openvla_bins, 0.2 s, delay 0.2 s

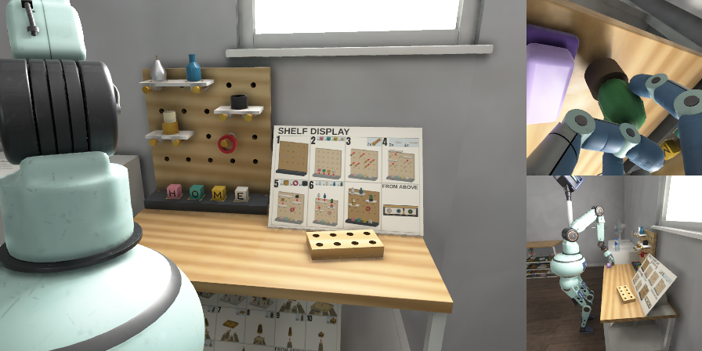R -384 132 962, 16 67 73, 21 -74 64, 36, tips 0 29 102, 22 11 149, -23 11 149. Base. Camera 502, -2 -94 -33

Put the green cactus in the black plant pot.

116 96 149 129 101 132 38 128 128 128 128 128 128 128 128 128 128 128 128
